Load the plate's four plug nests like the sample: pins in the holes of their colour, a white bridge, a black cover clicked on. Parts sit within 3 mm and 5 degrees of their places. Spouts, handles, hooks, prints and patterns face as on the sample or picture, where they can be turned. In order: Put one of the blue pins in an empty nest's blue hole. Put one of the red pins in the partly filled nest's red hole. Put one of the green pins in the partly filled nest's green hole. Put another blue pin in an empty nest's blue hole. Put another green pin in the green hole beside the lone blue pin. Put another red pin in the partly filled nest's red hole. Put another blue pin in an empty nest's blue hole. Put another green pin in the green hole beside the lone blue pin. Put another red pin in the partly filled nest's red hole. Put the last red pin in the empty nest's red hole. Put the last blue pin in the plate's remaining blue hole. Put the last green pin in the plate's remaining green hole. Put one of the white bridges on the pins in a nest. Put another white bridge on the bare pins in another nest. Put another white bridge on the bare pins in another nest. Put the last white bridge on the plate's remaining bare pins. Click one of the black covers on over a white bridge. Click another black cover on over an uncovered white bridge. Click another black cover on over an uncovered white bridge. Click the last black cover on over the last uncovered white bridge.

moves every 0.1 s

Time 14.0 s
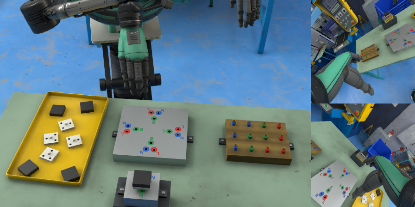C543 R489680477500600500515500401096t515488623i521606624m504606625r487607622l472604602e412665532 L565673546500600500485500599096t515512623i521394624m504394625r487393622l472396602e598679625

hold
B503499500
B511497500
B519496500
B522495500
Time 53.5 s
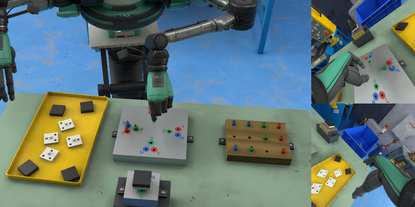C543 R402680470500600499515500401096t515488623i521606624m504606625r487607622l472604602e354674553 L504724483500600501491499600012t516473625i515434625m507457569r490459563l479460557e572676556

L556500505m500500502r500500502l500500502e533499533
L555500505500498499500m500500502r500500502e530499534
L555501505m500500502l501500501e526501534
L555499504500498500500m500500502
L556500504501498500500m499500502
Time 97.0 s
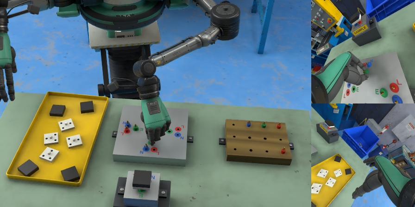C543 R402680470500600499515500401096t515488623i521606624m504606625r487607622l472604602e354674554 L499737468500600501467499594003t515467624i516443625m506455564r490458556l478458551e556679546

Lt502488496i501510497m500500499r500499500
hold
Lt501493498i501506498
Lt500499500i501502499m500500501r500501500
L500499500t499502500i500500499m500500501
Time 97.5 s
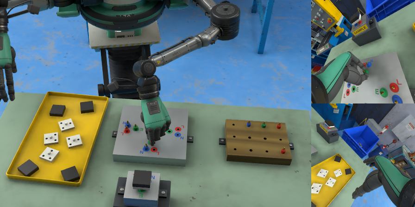C543 R402680470500600499515500401096t515488623i521606624m504606625r487607622l472604602e354674554 L499737468500600501467499594003t516467624i516442626m506455563r490457556l478458551e556679546

L500498500t500502500i500499499
L500496500t500503500i500499500
L500491501t500503500i500498500
L503484501t500504500i499494500m500501503r500501502l500501502
L509475502t500502500m500502504r500501503l500501503e508487504
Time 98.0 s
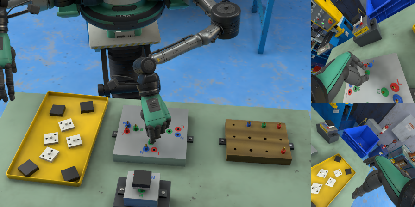C543 R402680470500600500515500401096t515488623i521606624m504606625r487607622l472604602e354674554 L500734468500600501467499594009t515471624i516439625m506455564r490458556l478458551e556678546

L519472503499501500500m500503505r500501508l501502506e518485510
L535478506499502500500m500502504l501501504e529489517
L549487509500502500500i500499500m500501504e537495524
L556494510501503500500r500500502l500500502e539499529
L556498510501503500500m500500502r500500502e537502531
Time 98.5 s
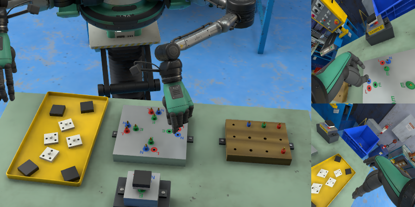C543 R402680470500600500515500401096t515488623i521606624m504606625r487607622l472604602e354674554 L518724471500600500470500595011t515472624i515434625m507458571r490460564l478460557e571673555

L555500510500503500500m500499502e534501533
L555500509500503500500l500500501
L555498509l500500501
L556501510501502500500m500499502
L556500510500503500500
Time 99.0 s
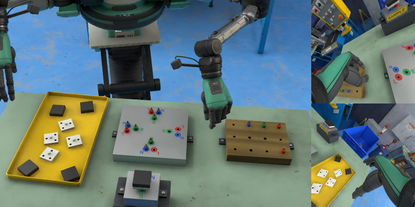C543 R402680470500600500515500401096t515488623i521606624m504606625r487607622l472604602e354674554 L546724477500600500474500597012t515472624i515434625m507457573r490460566l478460559e586675572

L556500509500503500500l501501501
L555500509500503500500e515500530
L554499509e512499527
L555499510500502499500e510500525
L555499510500503500500
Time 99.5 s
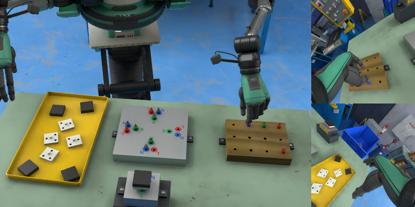C543 R402680470500600499515500401096t515488623i521606624m504606625r487607622l472604602e354674554 L575724482500600500478500598012t515472624i515434625m507457574r490460566l479461560e593676587

L555501510501503500500
L552503509500503500500
L546510508
L536517506500502500500
L521523503
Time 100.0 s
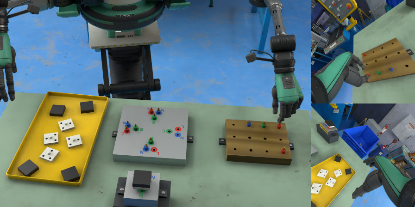C543 R402680470500600499515499401096t515488623i521606624m504606625r487607622l472604602e354674554 L599728487500600500483500598012t515472624i515434625m507457574r490460566l479461560e595678595

L509524501
L502521500
L500515500
hold
L499502500
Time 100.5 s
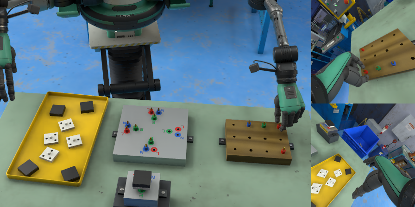C543 R402680470500600499515500401096t515488623i521606624m504606625r487607622l472604602e354674554 L602737488500600500483500599012t515472624i515434625m507457574r490460566l479461560e595680595

L499500500
hold
hold
L500501501
Lt500498500i500502500
L500501500t500496500i500504500
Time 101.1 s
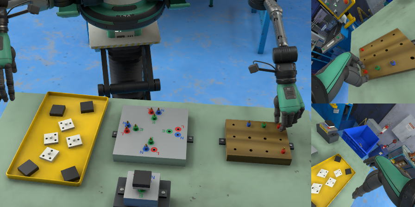C543 R402680470500600499515500401096t515488623i521606624m504606625r487607622l472604602e354674554 L602738488500600500483500599011t515472624i515435625m507457574r490460566l479461560e595680595

L500500500
Lt500497500i500504500
Lt500497500i501504500
Lt500497500i501504500
Lt500497500i501504500
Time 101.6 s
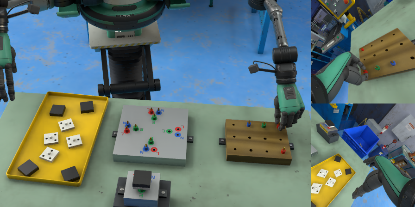C543 R402680470500600499515500401096t515488623i521606624m504606625r487607622l472604602e354674554 L602738488500600500483500599003t515467624i516441625m507456574r490460566l479461560e595680595

Lt500497500i500504500
Lt500499499i500502499
Lt500495498i500506497m500500498r500500499l500500499
Lt501490497i502510496m500500497r500500497l500500497
Lt501489497l501500497
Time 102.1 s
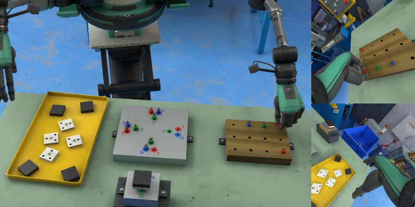C543 R402680470500600499515500401096t515488623i521606624m504606625r487607622l472604602e354674554 L602738488500600500483500599001t515466624i516443625m507456573r490460565l479461558e595680595

L500499500m500500497r500500497
L500493500i501509497m500500497r500500497l501499497
L500486500t501491497m500500497
L500478500m500500497r500500497
L497474500500501500500m500500497r499500497l500500498e500491500
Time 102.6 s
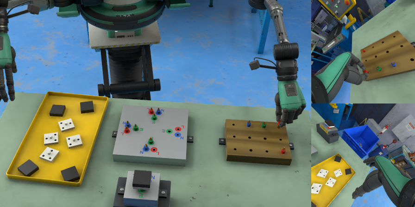C543 R402680470500600500515500401096t515488623i521606624m504606625r487607622l472604602e354674554 L602733488500600500483500599000t515465624i516442625m507456568r491460560l480460554e595679595

L483472496500503500500
L467474492500506500500m500500497r500499497l500500498
L453484489501509500500
L446492487501511500500m500500497l500499499
L442498486500512500500
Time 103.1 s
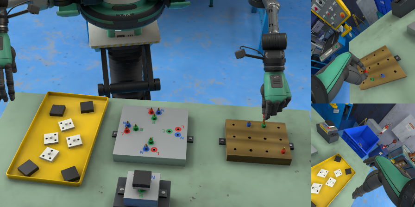C543 R402680470500600500515500401096t515488623i521606624m504606625r487607622l472604602e354674554 L584723483500600501495499600001t515465624i516442625m507456564r491459557l479460552e594676590

L442499486500512500500m500499498r499499499l500499499e492497478
L443500487500512500500e490496475
L442499487500512500500e488497473
L442500486500511501500e486499472
L442500486500511501500e484500471
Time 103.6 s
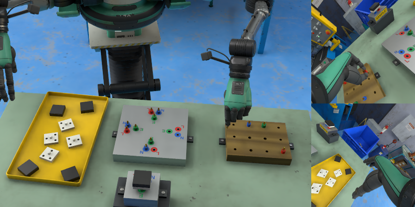C543 R402680470500600499515500401096t515488623i521606624m504606625r487607622l472604602e354674554 L555723475500600501516499599001t515465624i516442625m507455563r490458556l478459551e588675577

L443500486499512500500e482500471
L442499486499512500500e479499470
L442499486500512501500e476499470
L442500487500511501500
L443501487500511500500
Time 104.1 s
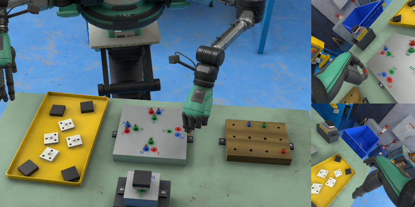C543 R402680470500600499515499401096t515488623i521606624m504606625r487607622l472604602e354674554 L525723467500600501536499593001t515465624i516442625m507455563r490458556l478459551e577675561

L445502487500511500500
L450507488499510501500
L458513490499508501500e474505481
L474516494499505500500
L489514497500503500500
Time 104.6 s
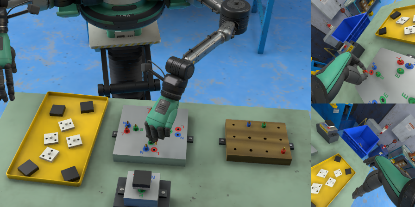C543 R401680470500600499515500401096t515488623i521606624m504606625r487607622l472604602e354674554 L502728461500600500550499587001t515465624i516442625m507455563r490458556l478459551e563677550

L499510500
L500504500
hold
hold
hold
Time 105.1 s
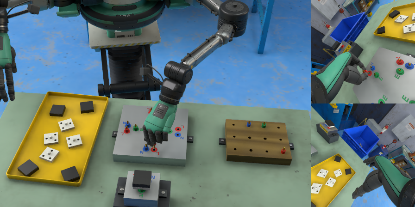C543 R402680470500600499515500401096t515488623i521606624m504606625r487607622l472604602e354674554 L502730461500600501551499586001t515465624i516442625m507455563r490458556l478459551e562679549

L500500501499499500500
L500502500
L500503500499500500500
L500505500
L500505501
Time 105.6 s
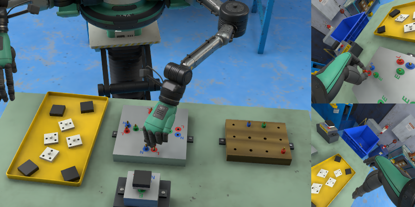C543 R402680470500600499515500401096t515488623i521606624m504606625r487607622l472604602e354674554 L502732461500600499550500586001t515465624i516442625m507455563r490458556l478459551e563679550

L500506501
L500506500
L500506500
L499505500
L499505501
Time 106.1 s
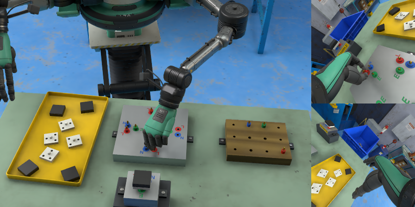C543 R402680470500600499515500401096t515488623i521606624m504606625r487607622l472604602e354674554 L502735461500600499550500586001t515465624i516442625m507455563r490458556l478459551e563681550

L500506501
L500506501
hold
hold
hold
Lt501496499i501505499r500499500
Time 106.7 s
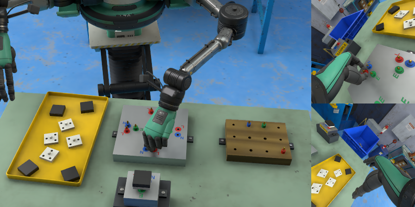C543 R402680470500600499515500401096t515488623i521606624m504606625r487607622l472604602e354674554 L502737461500600499550500586001t515465624i516442625m507455563r490458556l478459551e562682550

L500499500t501500500i500501500r500500499
L500498500t500501500i500499500r500501500
L500497500t500502500i500498500r500501500
L500492500t500502500i500498500
L502485500t500503500i500497500r500499500
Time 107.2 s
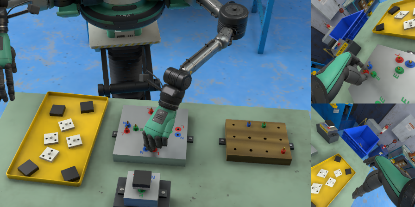C543 R402680470500600500515500401096t515488623i521606624m504606625r487607622l472604602e354674554 L502736461500600500550500586005t515467624i516440625m507455563r490459556l478459551e562681550

L508476500500498500500t500503500i499496500m500500502r500500502l500501501
L518471500500496500500t500503500i499496500m500501505r500501505l500501503e510485506
L535476500500493500500i499497500m500503506l501502504e517487511
L549485499500490500500m499501507l501501505e522492516
L557494499501489500500t500501500i500499500r500500502e523497518
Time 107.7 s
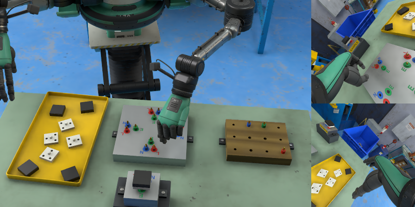C543 R401680470500600499515500401096t515488623i521606624m504606625r487607622l472604602e354674554 L514725461500600499542501591009t515471624i515435625m507457569r490460561l479461555e569676554

L559498499501488500500m500499504r500500502l500500503e521499518
L559500499500488500500m500500502r500500502l500500503e520500518
L558499499500488500500m500500502r500500502l500500502e518500518
L558500499500488499500m500500502r500500502l500500502e515501516
L558499498500488499500r500500502e512500513
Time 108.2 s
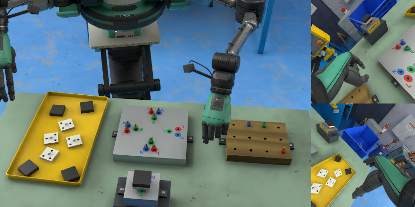C543 R402680470500600500515500401096t515488623i521606624m504606625r487607622l472604602e354674554 L545724461500600500522500597011t515471624i515434625m506457573r490460564l479461559e579676563

L558500499500488500500r500500502e511500513
L559500499500488500500e509500511
L559499499500488500500
L558500499500488500500
L557501499500488499500
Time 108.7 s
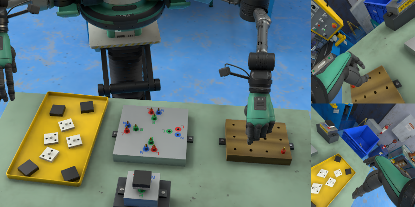C543 R402680470500600499515500401096t515488623i521606624m504606625r487607622l472604602e354674554 L575724461500600500501500600011t515471624i515434625m507457574r490460566l478461560e583677569

L556502499500488499500
L552507499500489500500
L545513499500491500500
L530521499500494500500e497505496
L515525499
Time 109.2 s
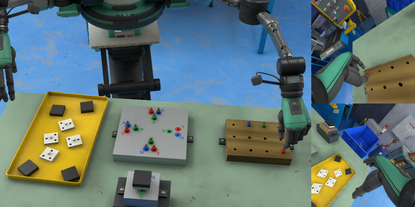C543 R402680470500600499515500401096t515488623i521606624m504606625r487607622l472604602e354674554 L599729461500600500484500599011t515471624i515434625m507457574r490460566l478461560e582679568

L504524500
L500518500
L500510500
hold
hold
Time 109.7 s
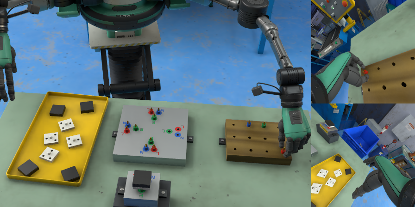C543 R402680470500600499515500401096t515488623i521606624m504606625r487607622l472604602e354674554 L600737461500600500484500599011t515471624i515434625m507457574r490460566l478461560e582682567

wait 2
L500501501
Lt500499501i500503500
L501501501t500497501i500505500
L501500501500499500500t500496500i500505500
Lt499495500i500505500
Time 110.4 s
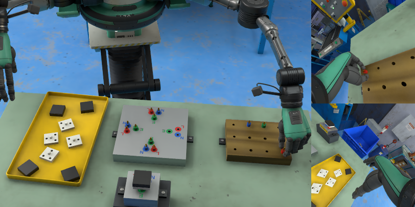C543 R402680470500600499515500401096t515488623i521606624m504606625r487607622l472604602e354674553 L600738461500600500483500599007t515469625i516438626m507457574r490460566l478461560e582682567

Lt500495500i501505500
Lt500496500i501505500
Lt500495500i500503500
Lt500496499i500504499
Lt501492497i501509497m500500498r500500498l501500498
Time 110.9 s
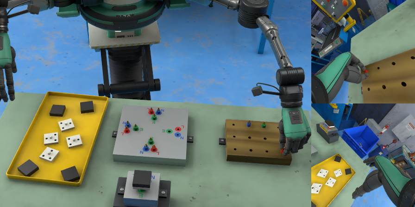C543 R402680470500600499515500401096t515488623i521606624m504606625r487607622l472604602e354674554 L600737462501600500483500598001t515465625i516442626m507457574r490460566l478461560e582682568

Lt501488496i502513495m500500497r500500497l501500497
L500499500m500500497
L500494500t501487496i502513495m500500497r500500497l501500497
L500487500i502512496m500500497r500500497
L500480501m500500497l501500498
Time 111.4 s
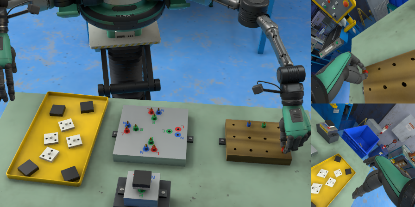C543 R402680470500600500515500401096t515488623i521606624m504606625r487607622l472604602e354674553 L600734461500600500483500598000t515465624i516443626m507457569r490460561l479461556e582681568

L497476501m500500497r500500497l500500498
L487474504
L474475508501501500500t502488496m500500497r500499497l500500498
L461481512e509488514
L452489515m500500497l500499498
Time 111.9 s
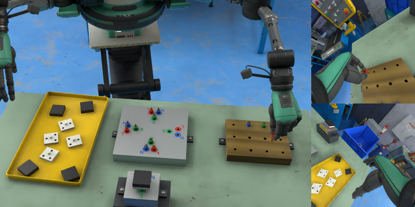C543 R402680470500600500515500401096t515488623i521606624m504606625r487607622l472604602e354674553 L588724465500600500483500599000t515464624i516443626m507456565r491459558l479461553e585676571

L448496516
L447498516500499500500m500499498r499499499
L447499516
L447499516500500500500m500499499l500499499
L447499516r500499499e498494498
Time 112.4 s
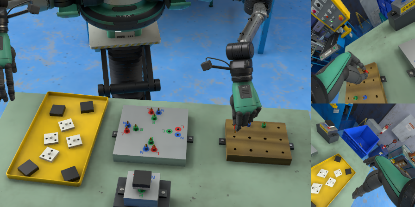C543 R402680470500600500515500401096t515488623i521606624m504606625r487607622l472604602e354674553 L561723472500600500483500599001t515464624i516443626m507455563r490458557l478459551e587675575

L447500516
L447500516
L446501516
L448500515
L450502515e488498483
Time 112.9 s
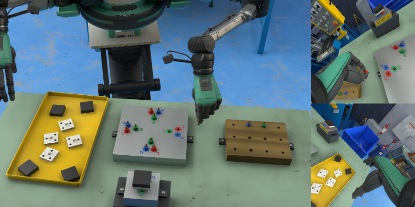C543 R402680470500600500515500401096t515488623i521606624m504606625r487607622l472604602e354674554 L533723479500600501483499599001t515464624i516443626m507455563r490458556l478459551e584673570

L456508514e488498484
L464514511e489501486
L478516506
L491515503
L498509501
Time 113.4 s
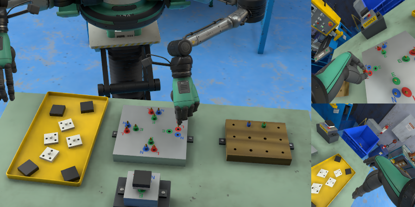C543 R402680470500600499515500401096t515488623i521606624m504606625r487607622l472604602e354674554 L520730483500600501483499599001t515464624i516443626m507455563r490458556l478459551e579674564

L500503500
hold
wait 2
L501500500499500500500
L501502500498500500500
L500504500498500500500
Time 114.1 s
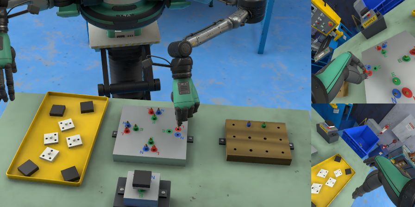C543 R402680470500600499515500401096t515488623i521606624m504606625r487607622l472604602e354674554 L521731483500600500483500599001t515464624i516443626m507455563r490458556l478459551e580675564

L499505500
L500505500499500500500
L500506501
L500506501
L500506501
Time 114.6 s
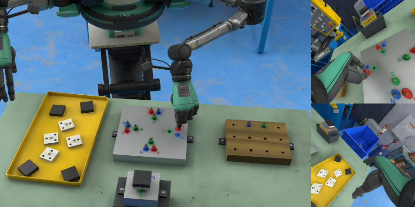C543 R402680470500600499515500401096t515488623i521606624m504606625r487607622l472604602e354674554 L521734483500600499483501599001t515464624i516443626m507455563r490458556l478459551e580677564

L500505500
L500505500
L500506500
L500506501
hold
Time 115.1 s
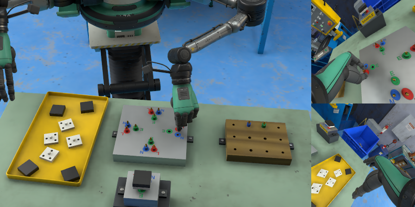C543 R402680470500600499515500401096t515488623i521606624m504606625r487607622l472604602e354674554 L521737483500600499483501599001t515464624i516442626m507455563r490458556l478459551e580678564

L500501500
hold
hold
L500499500t502491497i502510496r500499500l500499500
L500498500t501496499i501504499l500499500
Lt500501500i500499500r500501500l500501500
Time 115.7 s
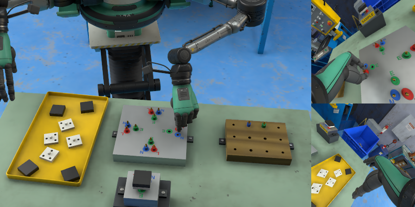C543 R402680470500600499515500401096t515488623i521606624m504606625r487607622l472604602e354674554 L521737483500600499483501599002t515465624i516442626m507455563r490457556l478458551e580678564

L500497500r500501500l500501500
L500493501t500502500i500498500
L501487501t500502500i499498500
L506478501501500500500t500505500i499494500m500500501r500500501l501500501
L514472501t500505500i499494500m500502504r500500503l501500503e507487509
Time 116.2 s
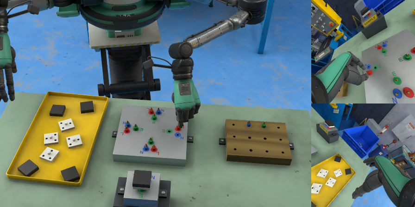C543 R402680470500600500515500401096t515488623i521606624m504606625r487607622l472604602e354674554 L522730483500600499483501599008t515469625i515437626m507455564r490458557l478459551e580676565

L531475502501500500500m500503505r500501503l501501503e514488519
L546484504502500500500m499500505r500501507l500501505
L554492505m499500504r500501505
L556497506m500500503r500500504l500500503
L556500505m500500502r500500502
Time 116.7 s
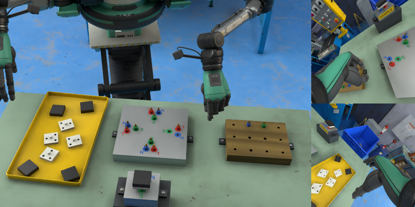C543 R402680470500600499515500401096t515488623i521606624m504606625r487607622l472604602e354674554 L546724486500600501483499599012t515472624i515434626m506457570r490459564l478460557e589674578

L556500505m500500502r500500502l500500502
L555501505m500500502e511499528
L553502505m500500502e509500526
L548507504m500500502r500500501l501501501
L540515504
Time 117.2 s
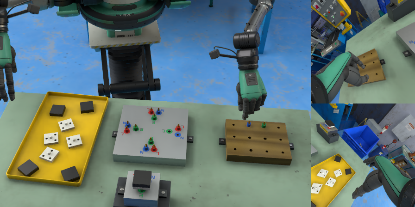C543 R402680470500600499515499401096t515488623i521606624m504606625r487607622l472604602e354674554 L573727489499600500483500599012t515472624i515434626m506457573r490460566l478461559e594675592

L526522502m500499502
L512524501
L503522500
L500516500
L499509500
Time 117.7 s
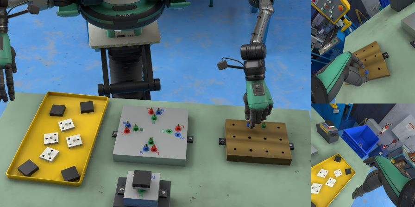C543 R402680470500600500515500401096t515488623i521606624m504606625r487607622l472604602e354674554 L578737489500600500483500599012t515472624i515434626m506456574r490460566l479461560e595678594

hold
L500501500
hold
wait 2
L499500501
L499501501t500497500i500505500
